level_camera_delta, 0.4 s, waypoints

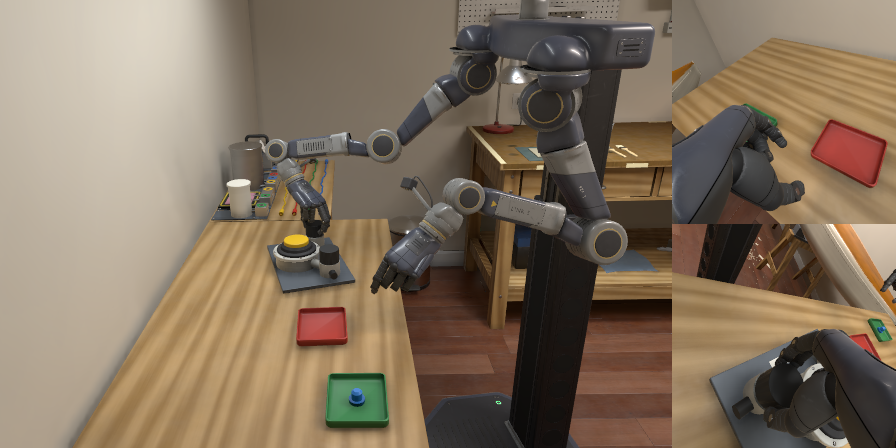R -80 616 1450, 0 100 0, 74 0 -68, 48, tips 14 14 124, 25 76 126, 6 78 126, -10 43 56, -22 42 51. L 82 547 986, -37 88 28, 61 0 80, 29, tips 15 -16 125, 15 -77 125, 6 -43 75, -10 -40 66, -21 -39 59. Base. Camera 692, -1 39 92, 100 3 0

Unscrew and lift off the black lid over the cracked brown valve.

R500500498500591500511t501495500i499508500m500505500r500498506l500498505 L500500500t500500500i500500500m500500499r499500500l500500500 B500500500
